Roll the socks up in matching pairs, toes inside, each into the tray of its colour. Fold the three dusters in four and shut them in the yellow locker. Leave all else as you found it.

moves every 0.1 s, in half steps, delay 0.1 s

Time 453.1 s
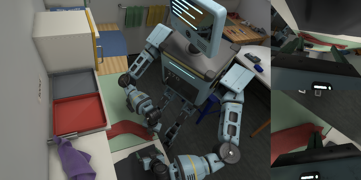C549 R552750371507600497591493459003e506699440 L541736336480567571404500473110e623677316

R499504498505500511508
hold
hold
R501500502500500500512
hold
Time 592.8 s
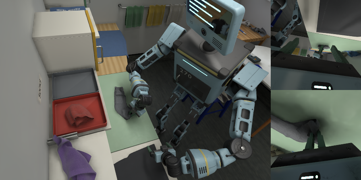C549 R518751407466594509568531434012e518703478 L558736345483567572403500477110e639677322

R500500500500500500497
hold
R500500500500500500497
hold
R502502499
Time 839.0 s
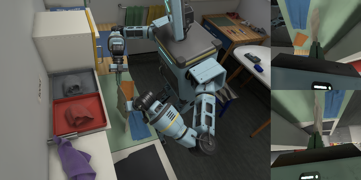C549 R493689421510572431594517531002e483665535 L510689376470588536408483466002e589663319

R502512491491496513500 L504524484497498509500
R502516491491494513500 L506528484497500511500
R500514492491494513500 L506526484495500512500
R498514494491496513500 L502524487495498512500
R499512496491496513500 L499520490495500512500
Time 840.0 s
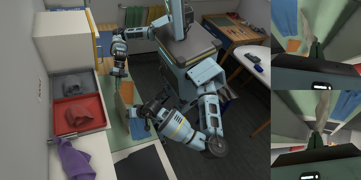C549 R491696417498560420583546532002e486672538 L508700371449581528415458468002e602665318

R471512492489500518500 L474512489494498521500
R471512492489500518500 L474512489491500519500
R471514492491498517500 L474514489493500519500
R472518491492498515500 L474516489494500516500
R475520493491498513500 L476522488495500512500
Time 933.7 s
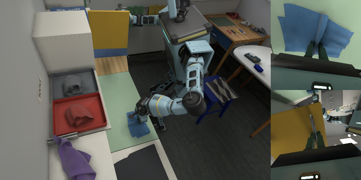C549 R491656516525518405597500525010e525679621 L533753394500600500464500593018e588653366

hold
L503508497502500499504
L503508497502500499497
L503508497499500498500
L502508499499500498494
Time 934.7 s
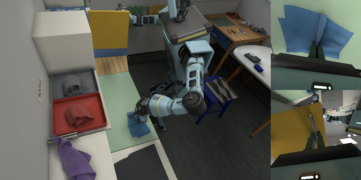C549 R491656516525518405597500525010e525679621 L533753394500600500464500593004e588653366

hold
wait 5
L502500499
L502498499
L502492499
L500486500
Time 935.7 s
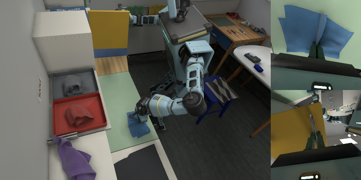C549 R491656516525518405597500525010e525679621 L533752394500600500464500593003e589653366

L499482498
L499480498
L500478500
L500476500
L500472500
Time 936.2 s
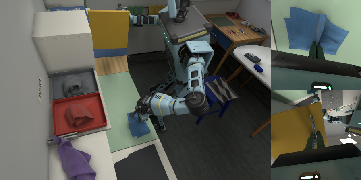C549 R491656516525518405597500525010e525679621 L533747394500600500464500593003e592651365

L499468498
L498466499
L498464501499500498500
L500460500
L500458500
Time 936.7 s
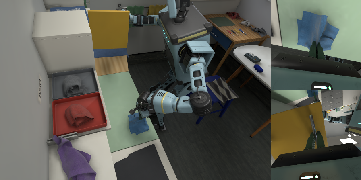C549 R491656516525518405597500525010e525679621 L533738394500600500464500593003e595650365

L500454500
L499452498
L499450498
L500452500
L500470500
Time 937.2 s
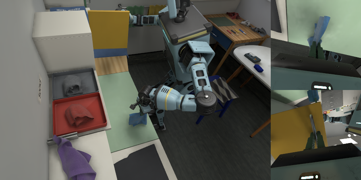C549 R491656516525518405597500525010e525679621 L533725394501600500464500593003e600648364

hold
hold
hold
hold
hold
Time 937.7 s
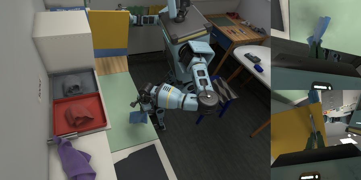C549 R491656516525518405597500525010e525679621 L533721394501600500464500593003e601647364

hold
hold
hold
hold
hold
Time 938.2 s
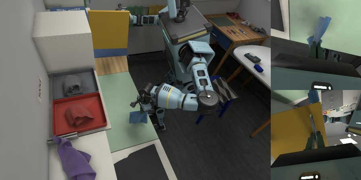C549 R491656516525518405597500525010e525679621 L533721394501600500464500593003e601647364

hold
hold
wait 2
L480478518505492509500
L463458536510486520500
L459450544513484523500
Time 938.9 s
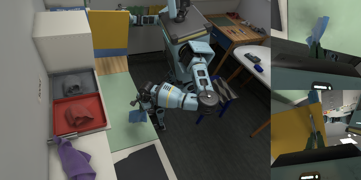C549 R491656516525518405597500525010e525679621 L530718396496600502460496592003e601647364

L457450544513482523500
L458450542513482523500
L458450542513482523500
L458450542513482523500
L458452540513484523500
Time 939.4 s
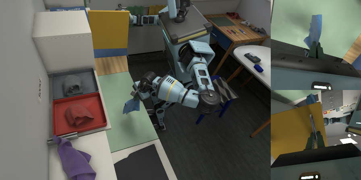C549 R491656516525518405597500525010e525679621 L519704408473596511449476582003e601646364

L459452539513484523500
L459452539513482521500e485488500
L459450539513482521500e481484499
L461450539513484523500e480486504
L463452538513484523500
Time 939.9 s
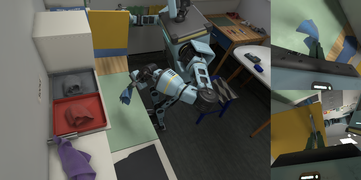C549 R491656516525518405597500525010e525678621 L508690419451586515444455569003e597643365

L463450538513484523500
L463452538513482521500
L463452536511482522500
L463452536511484524500
L465452536513484523500
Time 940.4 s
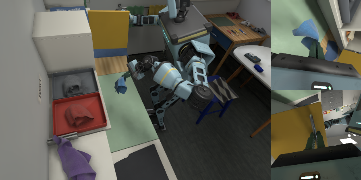C549 R491656516525518405597500525010e525679621 L498676429432571514445437555003e589640366

L465452536513482521500
L463454536513482521500
L461456539513484523500e447482520
L461458539513484523500
L461458539513482523500
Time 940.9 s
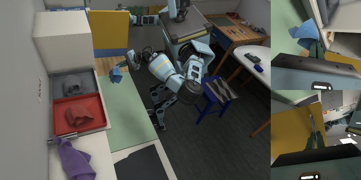C549 R491656516525518405597500526010e525679621 L488663440416554510453420538003e577636369

L459460539513482521500
L458460542513482521500
L458460542511482524500
L456460542511484524500
L456462542513484523500
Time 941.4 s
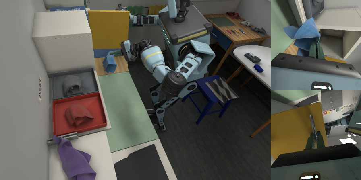C549 R492656516525518405597500526010e525679621 L476652451406534500467408522003e558634379

L456464542513482523500e435492555
L457464544513482521500
L457464544511484522500
L455468545511484522500
L455468545513482523500
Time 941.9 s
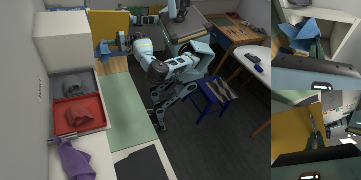C549 R492656516525518405597500526010e525679621 L464642463402514487485401507003e540632395

L458472542513484521500
L474484526506490513500
hold
hold
hold
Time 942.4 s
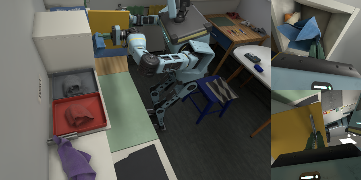C549 R491656516525518405597500526010e525679621 L457637470403504478496400500003e531634409

hold
hold
hold
hold
hold
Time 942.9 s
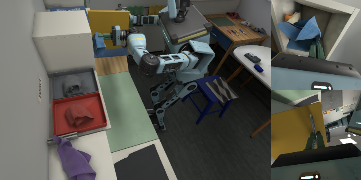C549 R492656516525518405597500526010e525679621 L457637470403504478496400500003e531634408

hold
hold
hold
hold
hold
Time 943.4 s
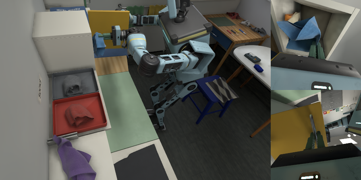C549 R492656516525518405597500526010e525679621 L457637470403504478496400500003e531634408

hold
hold
hold
hold
hold
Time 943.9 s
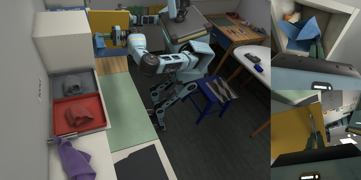C549 R492656516525518405597500526010e525679621 L457637470403504478496400500003e531634408

hold
hold
hold
hold
hold
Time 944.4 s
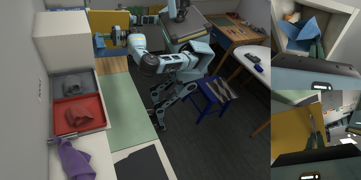C549 R492656516525518405597500526010e525679621 L457637470403504478496400500003e531634408

L498500501
hold
hold
hold
hold
L465498496492500507500e497496509
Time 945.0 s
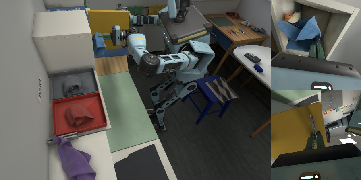C549 R492656516525518405597500526010e525679621 L457637470403504478496400500003e531634408

L429496492484498511500e492494517
L416496490486498508500
L419500488490498503500
L419502487492496502500
L421500486494496502500
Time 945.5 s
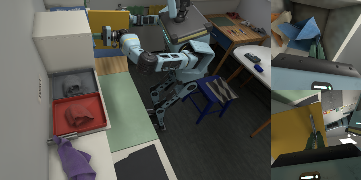C549 R492656516525518405597500526010e525679621 L441636468403496476501400510003e529634413

L426500484494496502500e486504531
L433500484494496502500e488500531
L437500483e490502528
L440502482
L445502483499500498500
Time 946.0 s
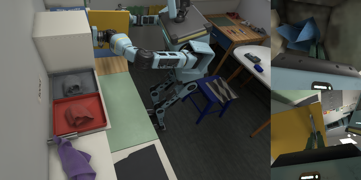C549 R492656516525518405597500526010e525679621 L421636463404494472502401515003e525635421

L447504482
L451502483500498500500
L459502487
L471502492
L481504493501498498500
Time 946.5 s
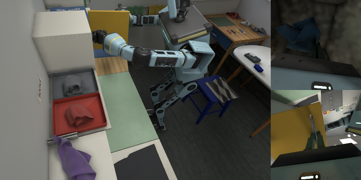C549 R492656516525518405597500526010e525679621 L408636459404494471501401515003e522637429

L493510498502498493500
L502516501503498489500
L507520502504498486500
L510520505504498486500
L514518504503498489500
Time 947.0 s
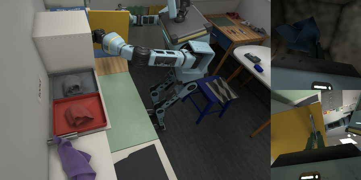C549 R492656516525518405597500526010e525679621 L407640459405502470494401512003e522638431

L516516504503498491500e503490491
L516514506503500491500
L517514508503500489500
L519512507503498489500
L519514507503498491500
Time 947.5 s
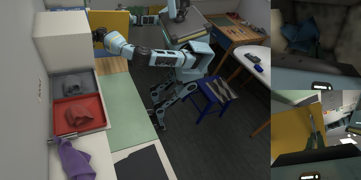C549 R492656516525518405597500526010e525679621 L411644460406513469483402509003e522636429

L518514505503498491500
L518516505505498488500
L519516507505498488500
L519516507505498488500
L519518507505498488500
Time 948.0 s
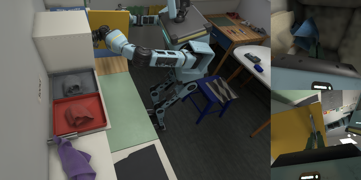C549 R492656516525518405597500526010e525679621 L417648462408523468474404505003e523636427

L518516505505498488500
L511510503
L502504499
hold
hold
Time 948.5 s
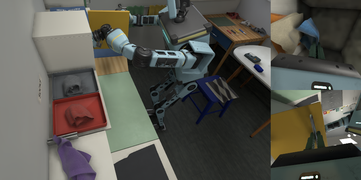C549 R492656516525518405597500526010e525679621 L420651463410531468467406502003e523636426

hold
hold
L486484496497502509500
L477470492493502519500
L477466492492502523500
L482468495492504523500
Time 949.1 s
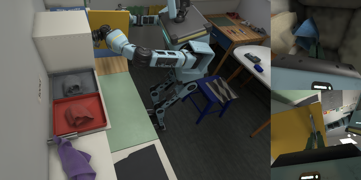C549 R492656516525518405597500526010e525679621 L418647462408524468473404505003e523636427

L486470496491504519500
L491474497494502516500
L495476497496502516500e500492500
L495480497496502514500
L497482497496502514500
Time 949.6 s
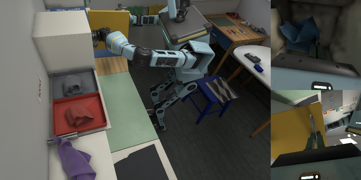C549 R492656516525518405597500526010e525679621 L415639461405504470492401512003e523635426

L499488496496502514500
L511492501497502509500
L525498505501502504500
L543500510502502501500
L558500514502504499500
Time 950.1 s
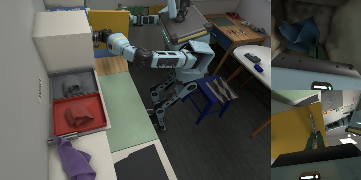C549 R492656516525518405597500526010e525679621 L418636462404496472500401514003e524635423

L567498516e513490467
L570500517502502499500e514486471
L574500516506502498500
L575500515511502495500
L572502512514504492500
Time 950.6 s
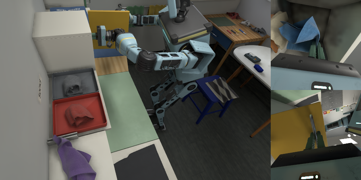C549 R491656516525518405597500525010e525678621 L435636466403497474500401511003e528633415

L565500508514504492500e512492478
L554502505516504489500
L540506503519504486500
L531510499520504484500
L529510500520504482500
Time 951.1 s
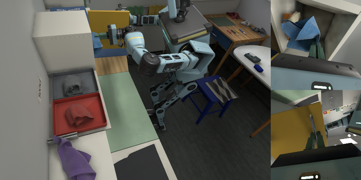C549 R491656516525518405597500525010e525679621 L452637469403510479491400496003e531632408

L527510498520504482500
L522512496520504484500
L515514495520504484500
L511512495518504484500
L505508496512502490500
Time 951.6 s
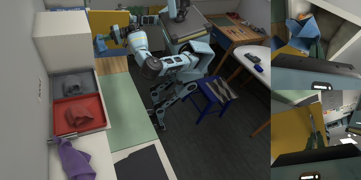C549 R491656516525518405597500525010e525679621 L459640468405529486475406478003e534634403

hold
hold
hold
hold
hold
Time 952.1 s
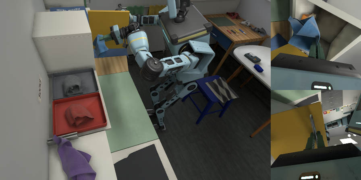C549 R491656516525518405597500525010e525679621 L460641468406533489470408474003e534635402

hold
L516526483502500485500e512496484
L534552467502500472500
L540560459503500468500
L540562459505500467500
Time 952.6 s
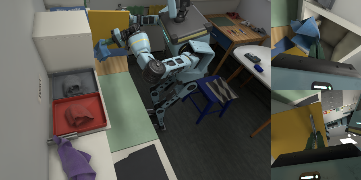C549 R491656516525518405597500525010e525679621 L465648463412545489459413473003e537635398

L537562462505500467500
L533562463505500467500
L528560462503500468500
L527560463502500470500
L527560463502498472500
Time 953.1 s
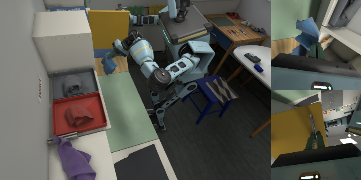C549 R491656516525518405597500525010e525679621 L474664453429570491435430470003e544640389

L527560465505498474500e524512476
L525560465505500474500
L523560464502500472500
L523560464502500472500
L521558467502500472500
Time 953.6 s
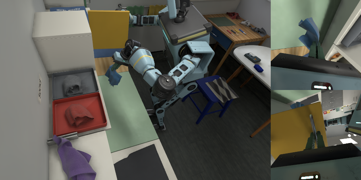C549 R491656516525518405597500525010e525679621 L481679444447584493421448467003e550645383

L521558467504500472500
L520556469505500474500
L517558466503500476500
L513556467501500477500
L509556466501500477500e504510499
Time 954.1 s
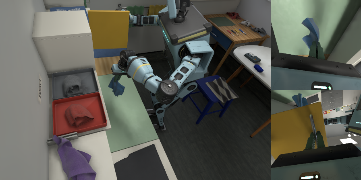C549 R491656516525518405597500525010e525679621 L487697434471596497410472466003e555650380

L504554465502500479500
L502552464504500478500
L502552464503498476500
L498554465501500477500
L495550468503500480500
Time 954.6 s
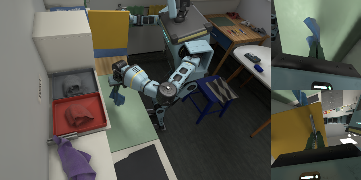C549 R491656516525518405597500525010e525679621 L488712424493600499407493465003e555654380

L496530480500500487500
hold
L500500500500500500500
hold
hold
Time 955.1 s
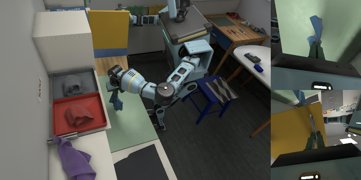C549 R491656516525518405597500525010e525679621 L488717421500600500406500465003e553657382

hold
hold
hold
hold
hold
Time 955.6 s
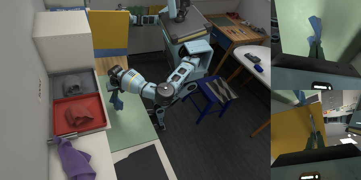C549 R491656516525518405597500525010e525679621 L488717421500600500406500465003e554657382

L502516499501500502500
L504530501499500504500
L507534502499500504500
L510528505499500504500
L514522506498500507500
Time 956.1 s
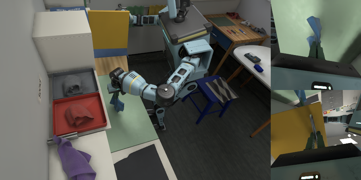C549 R491656516525518405597500525010e525679621 L489722421497600500406497465003e555659381

L519518507496498507500
L523514508498500507500
L528512509498500507500
L528512510497500509500e519496488
L528512510497500509500
